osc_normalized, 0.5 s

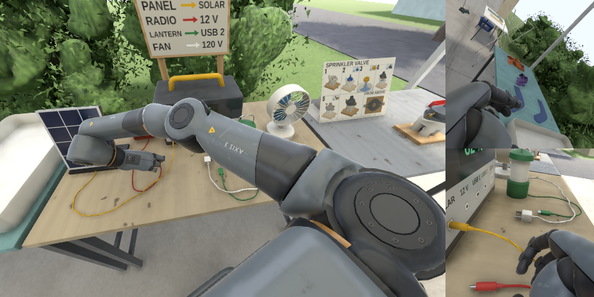R 603 -16 43, 41 -20 -89, -56 -83 -7, 13, tips 17 25 107, 26 67 109, 6 44 75, -13 41 67. L 268 518 418, 90 -36 -25, -33 -93 15, 96, tips 17 13 122, 29 -106 123, 6 -107 125, -18 -107 121. Base. Head -32 46. Camera 118 -42 540, 59 -36 -72, -53 -85 0

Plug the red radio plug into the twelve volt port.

[0.124, -0.128, -0.152, -0.004, 0.001, 0.218, 0.72, 0.000, 0.000, 0.000, 0.000, 0.000, 0.000, 0.000, 0.000, 0.000, 0.000, 0.000, 0.000, 0.000, 0.000, 0.000, 0.000, 0.000, 0.000, -1.00, 0.000, 0.000, 0.000, 0.000, 0.000, 0.000, 0.000, 0.000, 0.000, 0.000, 0.000, 0.000, 0.000, 0.000, 0.000, 0.000, 0.000]
